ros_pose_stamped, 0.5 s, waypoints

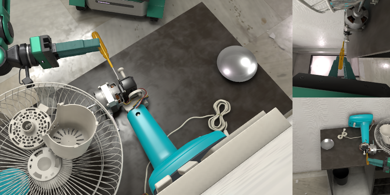R 975 147 81, -37 93 -4, -10 -9 -99, 17. Camera 1404 372 901, -34 -6 -94, -17 98 0
pose: {position: {x: 0.9745, y: 0.1473, z: 0.0810}, orientation: {x: -0.717, y: -0.090, z: 0.173, w: 0.670}}
gripper: {position: 0.0171}

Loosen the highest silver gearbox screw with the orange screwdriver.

pose: {position: {x: 0.9781, y: 0.1494, z: 0.0809}, orientation: {x: -0.725, y: -0.096, z: 0.168, w: 0.661}}
gripper: {position: 0.0000}
